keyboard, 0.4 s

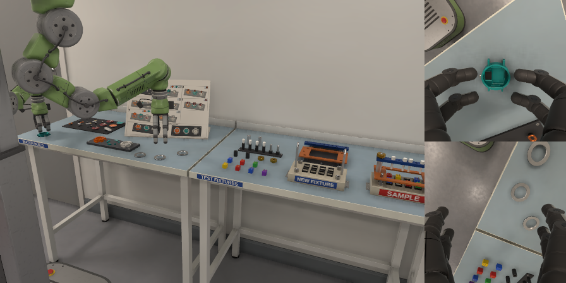R -199 476 1332, 0 100 0, -9 0 100, 126, tips 18 -74 147, 18 74 147, -18 74 147, -18 -74 147. L -839 585 1665, 0 100 0, -56 1 83, 45, tips 18 31 131, 18 -30 131, -18 -31 130, -18 30 131. Base. Camera 612, 0 36 93, 100 -1 0

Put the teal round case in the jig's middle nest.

L> f17 w1
